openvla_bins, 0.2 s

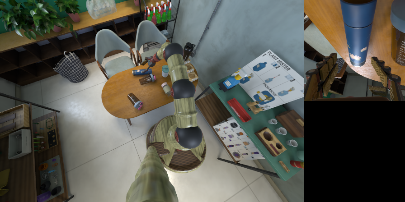R -100 -378 1154, -65 19 74, 11 98 -15, 79. Camera 1058, 0 -36 -93

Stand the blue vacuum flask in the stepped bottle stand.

127 129 135 128 128 128 153
